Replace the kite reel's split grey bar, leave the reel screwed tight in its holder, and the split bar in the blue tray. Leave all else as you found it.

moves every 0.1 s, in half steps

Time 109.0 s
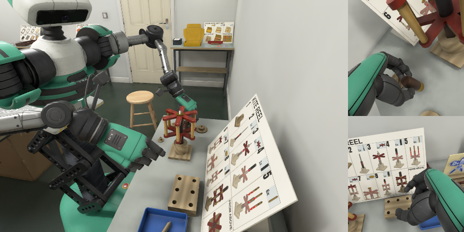C531 R484580346539576553580500440024t515520624i515574626m506543574r490540566l478539560e363544310 L512623440499600500415499553020t515471624i524434625m506437625r490460558l479460552e470541529

L499470498499486498500
L498458501500478500500m500504499r499499499l500499499
L500446500500472500500e501478497
L500440500500468500500t501489497i499507498m500505498r500499499e504474491
L500434500502466499500t501487496m499506498r500499499e506470487
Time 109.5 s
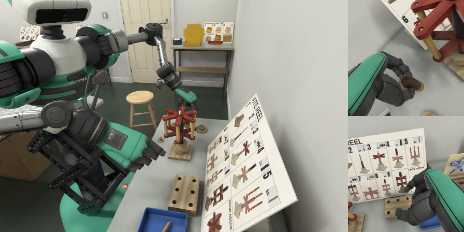C531 R484579346539575553580500440024t515520624i515574626m506543574r490540566l478539560e363543310 L512611440500600499406500534020t515471624i524434625m507437625r490458557l478458551e470537529

L500436500503466501500
L502434499503464501500i499507498r500499499
L500434500501464502500
L500434500500466500500i499508498
L500436500502466499500
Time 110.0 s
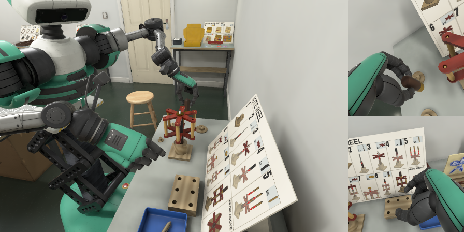C531 R484580346539576553580500440024t515520624i515574626m506543574r490540566l478539560e363543310 L511594440500600499400500502019t515470624i524434625m506438625r490457556l478458551e472531525

L502442499502470499500
L502452499501476502500e505474478
L500466500501482502500e503476482
L501478502502488499500
hold
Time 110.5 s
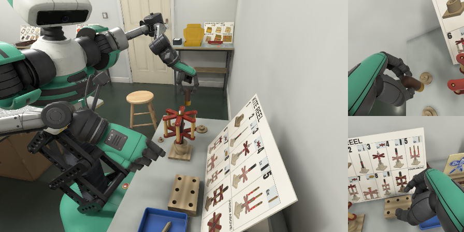C531 R484580345539576553580500440024t515520624i515574626m506543574r490540566l478539560e363544310 L512583440500600500402500482019t515470624i524434625m506438625r490457556l478458551e474526520

hold
L498500501501500502500
hold
hold
L499490494500496500500
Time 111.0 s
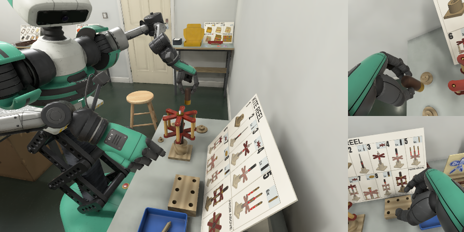C531 R484580345539576553580500440024t515520624i515574626m506543574r490540566l478539560e363544310 L512582440500600500402500481019t515470624i524434625m506438625r490457556l478458551e474525519

L496478486500490500500
L493458474499482498500
L490442461499474498500
L488438453500468500500
L487444449500464500500e511460418
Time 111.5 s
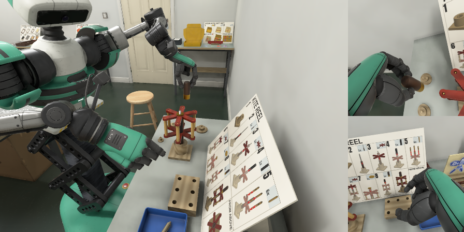C531 R484580346539576553580500440024t515520624i515574626m506543574r490540566l478539560e363544310 L510571432500600499407500463019t515470624i524434625m506438625r490457556l478458551e477519508

L487464449502464499500e504458415
L487482452502464499500e498460417
L489494455502464499500e493466420
L489496455499464498500e488468420
L488500453499462498500e485474418
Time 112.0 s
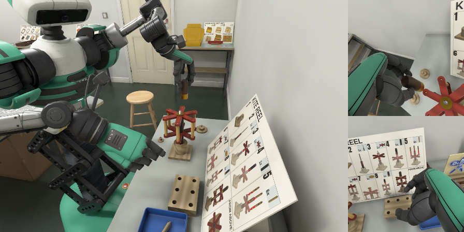C531 R484580346539576553580500440024t515520624i515574626m506543574r490540566l478539560e363544310 L506566419501600500425501434019t515470624i524434625m506438625r490457556l478458551e476510486

L488500453502462499500e480478418
L488500453502464499500e479486417
L489498455499466498500e478490427
L489504460499470498500t502487497i498509498e484502439
L490508469499476498500e490510450
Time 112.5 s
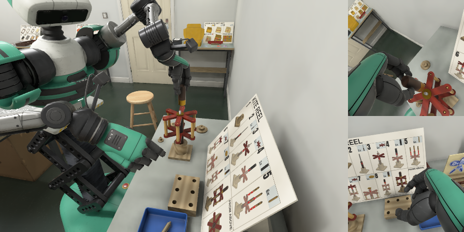C531 R484580345539576553580500440024t515520624i515574626m506543574r490540566l478539560e363544310 L503567406502600500450501413019t515470624i524434625m506438625r490457556l478458551e471506466

L495514484500486500500
L498516497500494500500
hold
hold
L500498500
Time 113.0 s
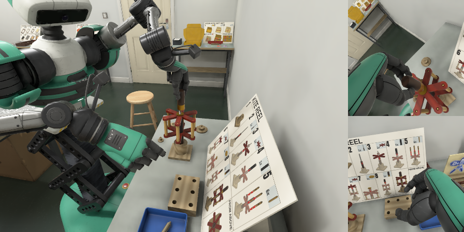C531 R484580346539576553580500440024t515520624i515574626m506543574r490540566l478539560e363544310 L503569404502600501457502410019t515470624i524434626m506438625r490457556l478458551e471508462

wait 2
L500500500
L497502499t501487496i498509497m501504499
L494504499497500499500
L494506499
L497506502497500499500
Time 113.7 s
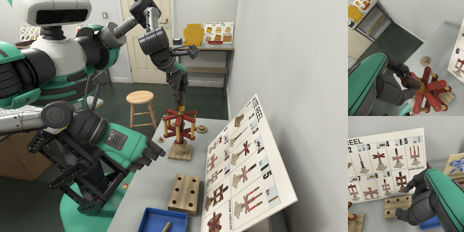C531 R484580345539576553580500440024t515520624i515574626m506543574r490540566l478539560e363544310 L502570404502600499456501410019t515470624i523434625m507438625r490457556l478458551e471508462

L497508502
L498508504
L499508503
L500510500
L500498500
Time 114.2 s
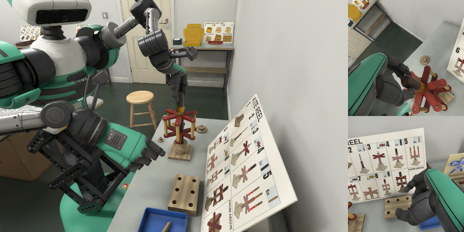C531 R484580346539575553580500440024t515520624i515574626m506543574r490540566l478539560e363544310 L502572404503600499456500410019t515470624i523435625m507438625r490457556l478458551e472509463

hold
L501500502
hold
hold
hold
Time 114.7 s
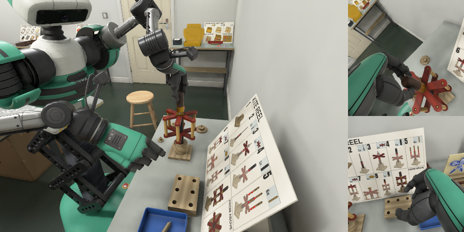C531 R484580346539576553580500440024t515520624i515574626m506543574r490540566l478539560e363544310 L501571404503600499456500410019t515470624i523435625m507438625r490457556l478458551e472509463

hold
L500498500
hold
L500496500501500502500
L499496498504500502500
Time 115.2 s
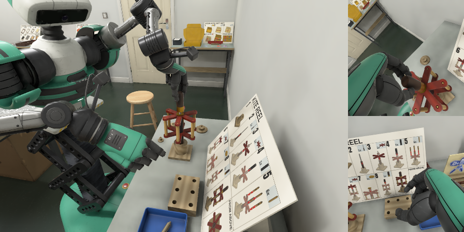C531 R484580346539576553580500440024t515520624i515574626m506543574r490540566l478539560e363544310 L502571404502600499456500410019t515470624i523435625m507438625r490457556l478458551e472509463

L498500501
L498504504
L499506503
L499508503
L498508501
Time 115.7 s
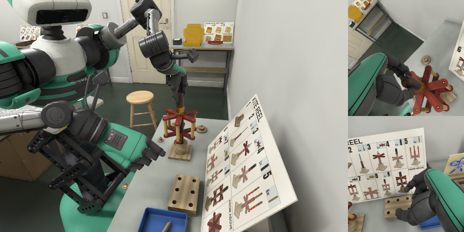C531 R484580346539576553580500440024t515520624i515574626m506543574r490540566l478539560e363544310 L501572405501600500456501410019t515470624i523435625m507438625r490457556l478458551e472509463

L500508500
L500508500
L500506500
hold
hold
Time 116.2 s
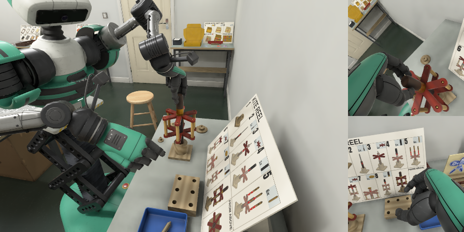C531 R484580346539575553580500440024t515520624i515574626m506543574r490540566l478539560e363544310 L501574405502600500456501410019t515470624i523435625m507438625r490457556l478458551e472510463

L502502499499506503500
L504502500499516503500
L503502501499540503500
L501502502499566503500e503480547
L500502504499590503500
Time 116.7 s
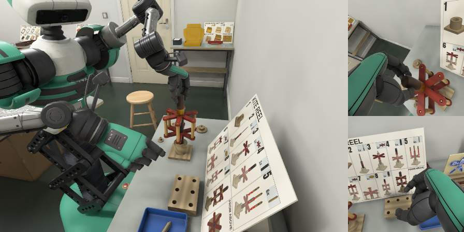C531 R484580345539575553580500440024t515520624i515574626m506543574r490540566l478539560e363544310 L502574405500600500427500431019t516470624i523435625m507438625r490457556l478458551e473508468

L500502504498604501500
L499504503498610501500e509494598
L499504503498612501500
L499504503498612501500t500487496i499508498e507520606
L500504500498612501500
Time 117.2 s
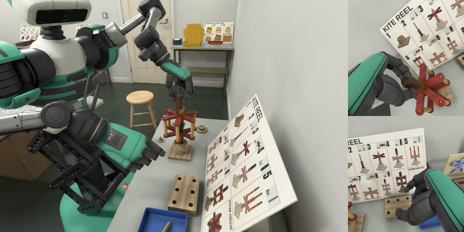C531 R484580346539575553580500440024t515520624i515574626m506543574r490540566l478539560e363544310 L502574405500600500403500525019t516470624i523435625m507438625r490457556l478458551e475508493

L500504500498610501500e503542589
L501504502498608501500
L502504499498602501500
L502504499498596501500
L502502499498594501500
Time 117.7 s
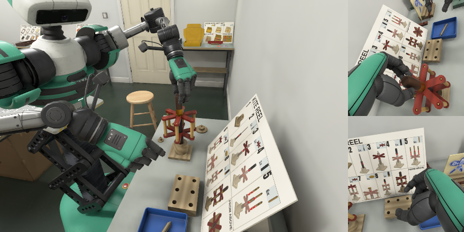C531 R484580346539576553580500440024t515520624i515574626m506543574r490540566l478539560e363544310 L503574405501600501462499593019t516470624i523435625m507438625r490457556l478458551e476520510

L503502498498596501500e525584494
L503502498499600503500
L504502500499604503500
L501502497499606503500
L500500496499596503500e518520418
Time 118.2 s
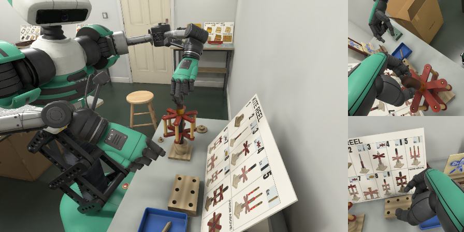C531 R484580346539576552580500440024t515520624i515574626m506543574r490540566l478539560e363543310 L504574405501600500551499586019t516470624i523434625m507438625r490457556l478458551e483536500

L498500497499576503500t499491498i500505499m500503499
L499500498499542503500t500498500i500501500m500501500
L498500501500504500500t500501500i500499500m500499500
L499502503502462499500t500501500i499498500m500498500
L500502504502430499500t500502500i500498500m500497500e490486565
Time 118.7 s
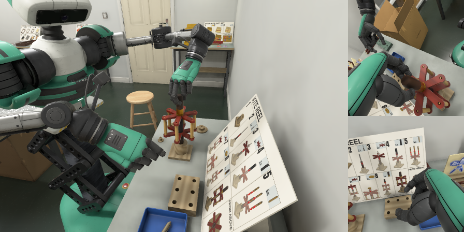C531 R484580345539575553580500440024t515520624i515574626m506543574r490540566l478539560e363544310 L504574404500600501557499582023t515473624i523432626m507436625r490457556l478458551e484537494

L499500506500406500500t500502500i500498500m500497500
L498498504500396500500t500503500i500497500m500497500
L497498502497398499500t500502500i500499500e476458560
L496498500497402499500
L496498500500404500500m500497500r500500503l500502504
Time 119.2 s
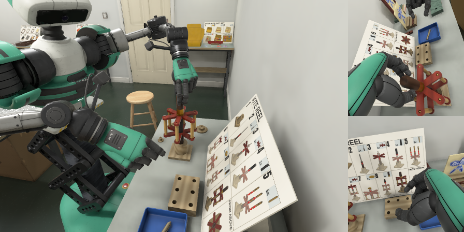C531 R484580346539575553580500440024t515520624i515574626m506543574r490540566l478539560e363544310 L503574405500600501471499596029t515475624i524430626m507433625r490457556l478458551e479528510

L497500502500406500500t500501500r500501504l500501503
L498500501502402499500r500503504l501502504
L498500501502394499500r500502505l501501504e499452453
L497498499502390496500r500500504l501501504
L497498499502388496500r500499503l500500503e502456407
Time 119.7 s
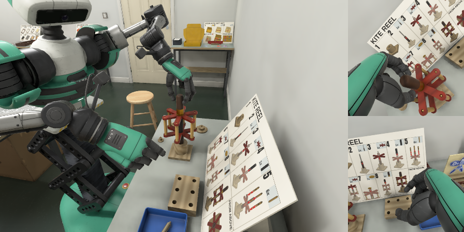C531 R484580346539576553580500440024t515520624i515574626m506543574r490540566l478539560e363544310 L502574405499600500405500532031t515476624i524430626m507430625r490459563l479461558e478517502

L499498498503386498500r500500502
L499498498503386498500l500500501e496478387
L499500498502386499500r500501501
L499498498503386501500r500500501e483490393
L496498498503392501500t500496500i500505500m500505500l500500501e479492400
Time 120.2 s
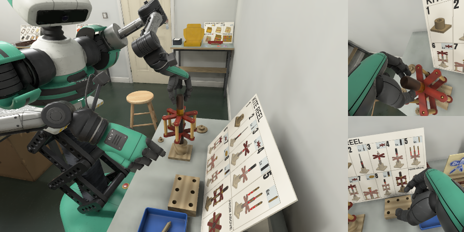C531 R484580346539576553580500440024t515520624i515574626m506543574r490540566l478539560e363544310 L502574405500600499424499435031t515476624i524431626m507430625r490460565l479461559e477512475

L496496498504406500500
L496498498503432501500t500496500i500506500m500505500e488508442
L499500498501466502500t500496500i500506500m500505500
Lt500498499i500502499m500501499
Lt501492498i499503498m500502498r500500499l500500498
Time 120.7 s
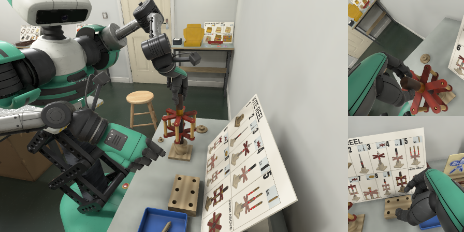C531 R484580346539576553580500440024t515520624i515574626m506543574r490540566l478539560e363544310 L502574404500600500457500410022t514473624i524436626m507436625r490460566l478461560e474513463

L498500501t502486497i499505498m499504498r500500497l501500497
Lt502488497
L500500500500512500500t502492498m500503499r500500497l501499497
L499500503500542500500t501493498m500504499r500500497e500482526
L499500503500572500500l500500498
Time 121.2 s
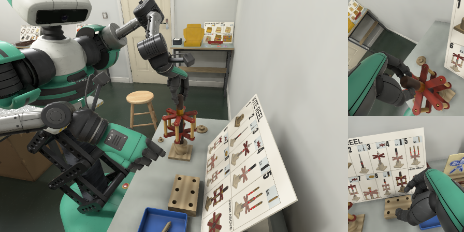C531 R484580345539575553580500440024t515520624i515574626m506543574r490540566l478539560e363544310 L502574405500600500439500421021t516471624i524435625m506437625r490460561l479460555e474511465

L500500504498596501500t500491498m500503499r500500497l500500498
L500500504498608501500t500489497i499507498m500503499l500500498e508484589
L500502504498612501500t500488497m500504499r500499497l500499498
L499502503498612501500i499508498l500499498e507508606
L501502502498612501500t500488497r499499498
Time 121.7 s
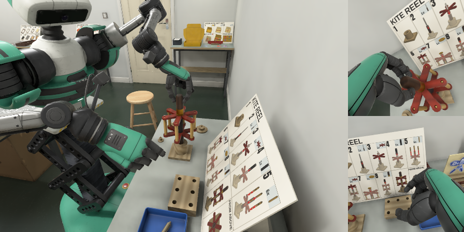C531 R484580345539575553580500440024t515520624i515574626m506543574r490540566l478539560e363544310 L502574405500600501400500508020t516471624i524435625m506437625r491459557l479459552e476509489

L501502502498612501500r499499499l500499499e502532602
L500502500498610501500m500504498l500499499
L500502500498606501500
L502502499497600502500t499488496r500499499
L503500501497594502500
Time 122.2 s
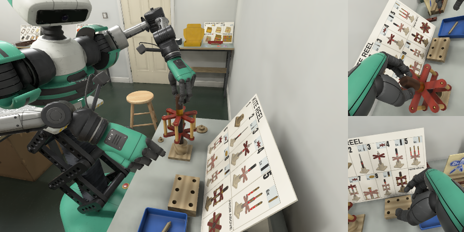C531 R484580346539576553580500440024t515520624i515574626m506543574r490540566l478539560e363544310 L503574405501600501450500587020t515471624i524436625m506437624r490458556l478458551e476520509

L502500499498590501500
L503500498498592501500e522568486
L503500498499596503500
L503500498499604503500
L502498496499606503500
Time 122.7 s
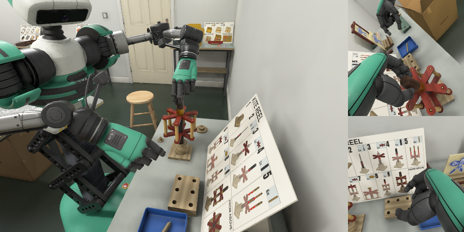C531 R484580346539576552580500440024t515520624i515574626m506543574r490540566l478539560e363544310 L503575405501600501536499593020t515471624i524436625m506437624r490457556l478458551e482535504

L501498497498596501500
L499498498498572501500t500493498i499505498m500502499
L499498498500538500500t500499500i500501500m500501500
L500498500502500499500t500501500i500499500m500499500
L499498503502460499500t500501500i500498500m500498500
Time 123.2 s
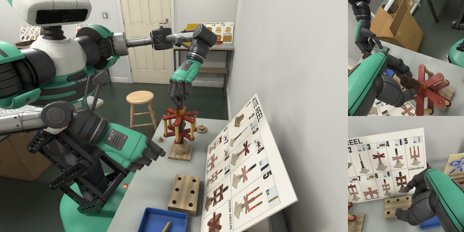C531 R484580345539576553580500440024t515520624i515574626m506543574r490540566l478539560e363544310 L503575404500600500567500574023t515473624i524434626m506436625r490457556l478458551e484539492

L499500503502426499500t500501500i500498500m500498500e490486567
L498500504500404500500t500502500i500497500m500497500
L498500504500394500500e478466575
L498498504500396500500i500497500m500497500r500501502l500501501
L497498502499400498500t500501500r500503503l501503503
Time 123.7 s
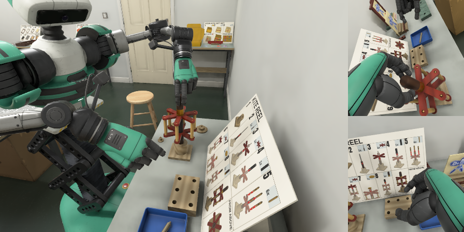C531 R484580346539575553580500440024t515520624i515574626m506543574r490540566l478539560e363544310 L503574405500600501485499599029t515475624i524430626m506432625r490458557l478459552e480532509

L496500500499404498500i499499500r500502506l500501504
L498500501499404498500r500501504l500501503e491456496
L498500501502400499500t500501501r500500503l500499504
L498498501502394499500r500500502
L497500499502388499500m500499501r500500502e506458421
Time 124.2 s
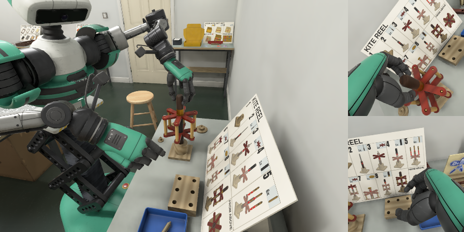C531 R484580346539576553580500440024t515520624i515574626m506543574r490540566l478539560e363543310 L502575406499600499412499547031t515476625i523430626m506431625r490460563l478460557e478522506

L499498498503386498500r500500502l500500501
L499498498503386498500r500500502e499466392
L499498498503386498500r500500502l500501501
L499498498503386498500e491488390
L497500499504388500500t500498500i500501500m500501500l501501501e473470392
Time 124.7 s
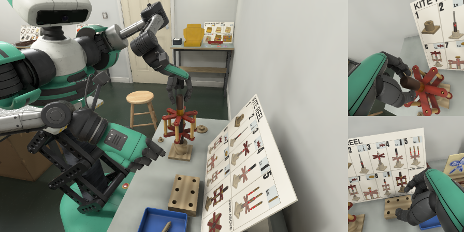C531 R484580345539576553580500440024t515520624i515574626m506543574r490540566l478539560e363544310 L502575405500600498415499448031t515476625i523430626m506430626r490460566l478461559e478515480

L497500499504396500500t500493500i500506500m500506500e468472402
L498496497504408500500
L499496498503438501500t500494500i500506500m500506500
L500500500500474500500t501497499i500502499m500501499
L500500500500494500500t502491497i499504498m500503498r500499499l500500499
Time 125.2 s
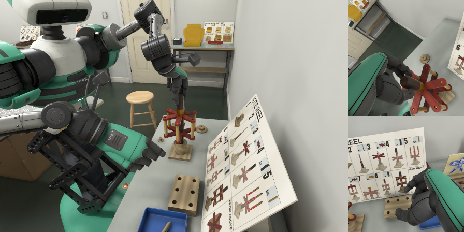C531 R484580345539576553580500440024t515520624i515574626m506543574r490540566l478539560e363544310 L502575404500600500457500410022t514471625i524434626m506435626r490460566l479461559e474513463

Lt503486496i499506498m500505498r500500497l500500497
Lt503485496i499508498m500507498l501500497
Li499509498r500500497
Lt502488497i499508498m500505498r500500497l501499498
L499498503t501490497i499506498m500504498l500500498
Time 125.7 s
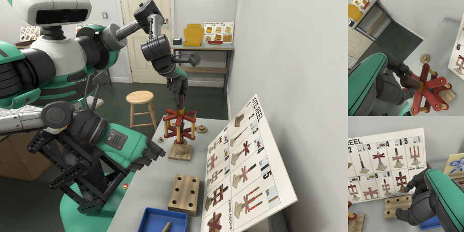C531 R484580345539576553580500440024t515520624i515574626m506543574r490540566l478539560e363544310 L502575404500600500457500410020t515470625i524434625m506436625r490460561l479460555e474514463

Lr500500497l500500498
Ll500500498
L500496500i499506499r500499497l500499498
hold
hold
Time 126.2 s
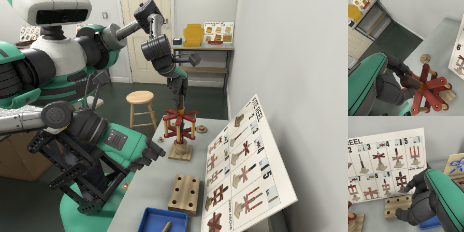C531 R484580345539576553580500440024t515520624i515574626m506543574r490540566l478539560e363544310 L502575405500600500457500410020t515470624i524434626m506436625r490459558l479460552e474514463

L499498503500532500500r499499499l500499499e499484522
L499498503500566500500
L498498504498592501500
L499498503498606501500t501487497i499508498r500499499l500499499e507482585
L500500504498612501500t501486496m500505498
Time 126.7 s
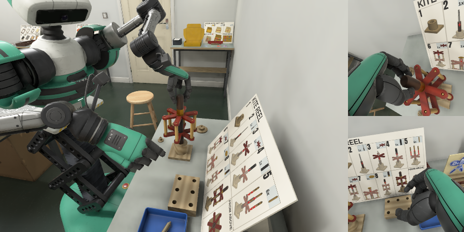C531 R484580346539575553580500440024t515520624i515574626m506543574r490540566l478539560e363544310 L502574405500600500408500462020t515470624i524434626m506436625r490458556l478458551e475509476

L500500504498612501500t501485496i498509498r500498499e507504606
L501500502498612501500
L501500502498612501500e502530607
L501500502498610501500i499509497
L500500500498608501500
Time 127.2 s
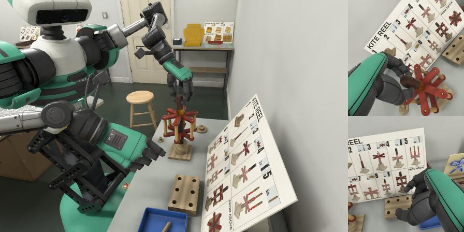C531 R484580346539575553580500440024t515520624i515574626m506543574r490540566l478539560e363544310 L503574406500600501419500559020t515469624i524434626m507436625r490457556l478458551e476515503

L502500499498602501500e501546556
L502498499498596504500
L501498497498594504500
L502498496497594502500e520570495
L503498498498596501500e525574473
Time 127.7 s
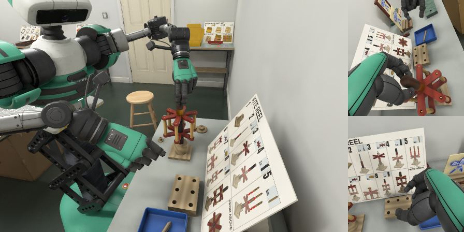C531 R484580346539576553580500440024t515520624i515574626m506543574r490540566l478539560e363544310 L503575405500600501494499600020t515470625i524434625m507436625r490457556l478458551e479529510

L502498499498604501500
L501498497498608501500
L500496496498598501500
L500496496500578500500t501490497i499506498m500504499
L499496498500544500500t500497500i500502500m500501500
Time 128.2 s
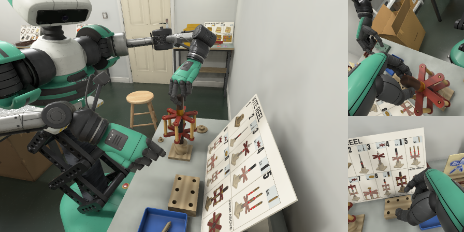C531 R484580345539576553580500440024t515520624i515574626m506543574r490540566l478539560e363544310 L504575404500600500570500572020t515470625i524434625m507436625r490457556l478458551e484539493

L498496501500508500500t500501500i500499500m500499500e501492490
L499498503502468499500t499501500i500499500m500498500e495488534
L499498503502434499500t500501500i500498500m500498500
L498502504502408499500t500502500i500497500m500497500
L498500504502394499500t500505500i500496500m500496500r500501502l500501501e478470579
